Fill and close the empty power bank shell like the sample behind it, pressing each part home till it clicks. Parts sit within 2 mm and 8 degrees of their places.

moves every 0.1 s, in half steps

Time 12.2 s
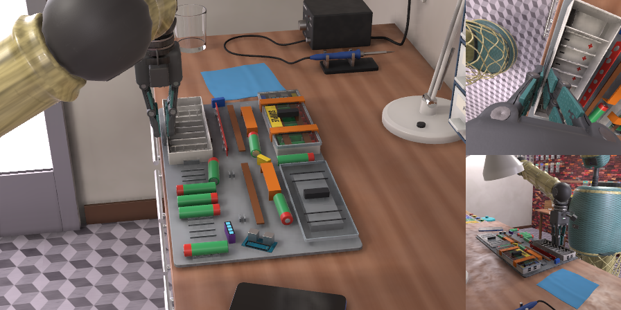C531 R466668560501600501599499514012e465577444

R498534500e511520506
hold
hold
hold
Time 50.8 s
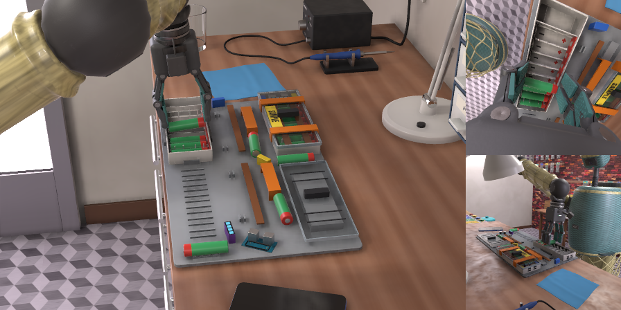C531 R476664562509600502599491514064e464576445

R496512499500502502500
R500510500498502508500
R504512501497500516500
R502510500497500514500
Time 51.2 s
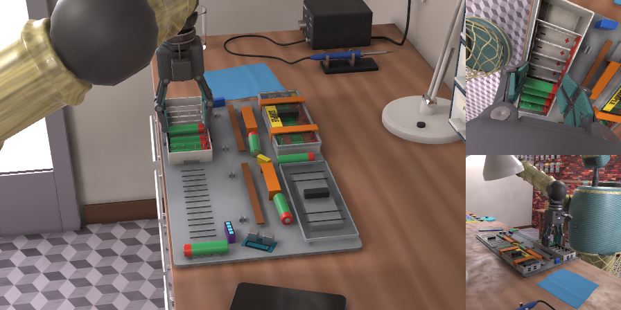C531 R476667562502600500599498514064e466579446

R502504500499500506510e511516498
R500500500500500500506
R500500500500500500500
hold
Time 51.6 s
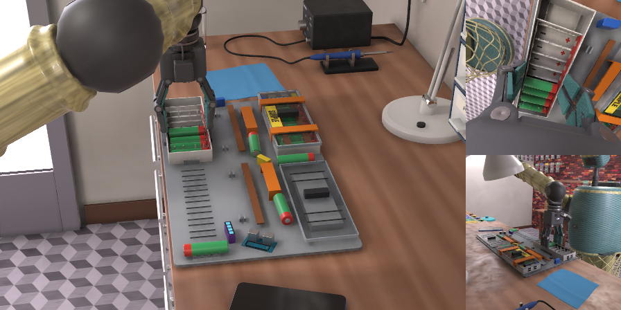C531 R476667562500600500599500513070e468581446

hold
R500494500
R500490500500500500460
R500492500500500500460
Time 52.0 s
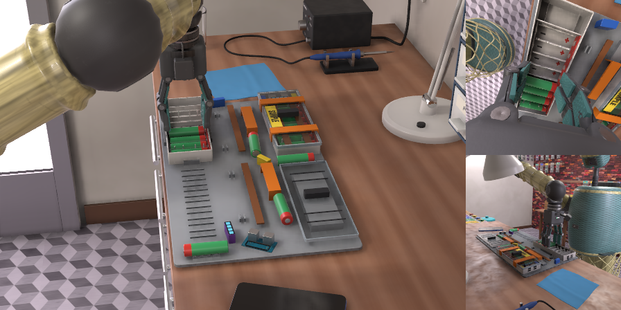C531 R476666562500600500599500513047e467581445

R498496500500500500467
hold
R500500500
R500506500502500500500
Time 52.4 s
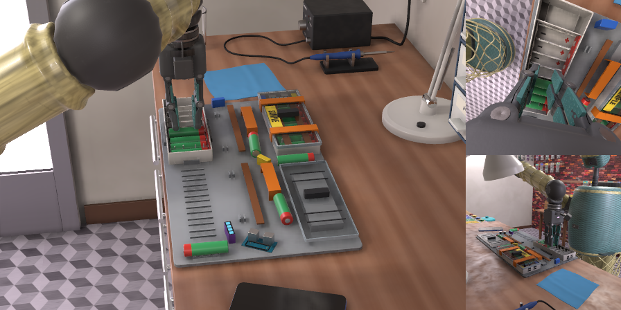C531 R476666562500600500599500513026e467581445

R500512502
R500516500
R500522500
R500528500
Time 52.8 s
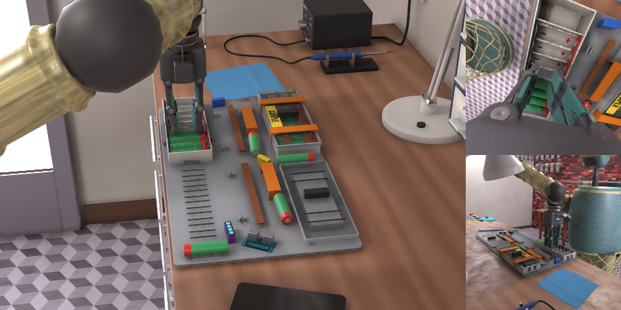C531 R476668562500600501599500513026e468581445

R500530500
R500532500e510520500
Re510520500
hold
